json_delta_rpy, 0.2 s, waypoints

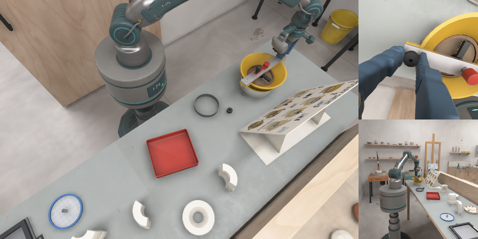R 610 394 151, 0 0 -100, -29 -96 0, 26. Base. Camera 640 -478 928, -26 36 -90, 82 58 0

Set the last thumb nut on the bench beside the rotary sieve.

{"arm": {"position": {"x": 7.0, "y": -0.1, "z": -0.1}, "rotation": {"roll": -0.1, "pitch": -0.5, "yaw": 29.0}, "grip": 0.00}, "base": {"forward": 0.1, "left": 0.1, "turn_left": 0.0}}
